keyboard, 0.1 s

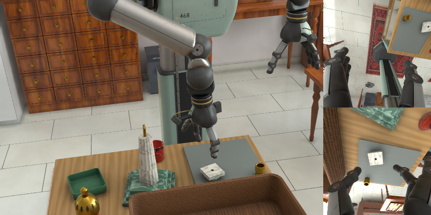R 88 719 1097, 6 100 4, -40 -1 92, 77, tips 0 -48 145, 23 102 129, 0 46 146, -23 102 130. L 380 551 1271, 0 100 0, -97 0 -23, 126, tips 0 76 145, 23 -74 147, 0 -74 147, -23 -74 147. Base. Camera 849, -3 47 88, 100 6 0

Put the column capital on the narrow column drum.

R> d6 f12 w2 q1 j1
